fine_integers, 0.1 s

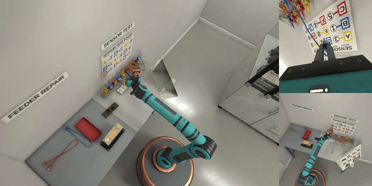R 747 -100 318, 88 -38 -28, 42 90 9, 12. Camera 302 538 1339, 22 -48 -85, -77 -62 15
74717,-9995,31843,4688,18019,-2191,1228

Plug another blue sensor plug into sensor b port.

81831,-6854,27017,4214,18770,-2043,0
